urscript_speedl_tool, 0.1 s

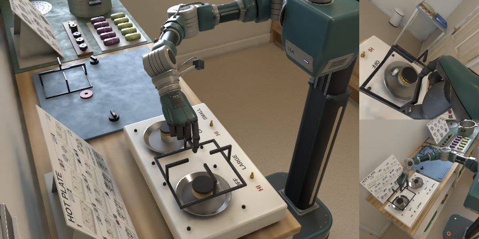R 12 710 746, 9 98 -17, 39 -19 -90, 38, tips 16 11 124, 15 82 126, 6 45 63, -10 43 56, -22 42 51. Base. Camera 1767, -1 65 76, 100 2 0

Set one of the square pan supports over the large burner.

speedl(in_tool([-0.005, 0.046, 0.100, 0.00, 0.00, 0.00]), a=5)
rq_move(196)
set_thumb([0.000, 0.000, 0.000])
set_index([0.000, 0.000, 0.000])
set_middle([0.000, 0.000, 0.000])
set_ring([0.000, 0.000, 0.000])
set_little([0.000, 0.000, 0.000])
set_base([0.000, 0.000, 0.00])
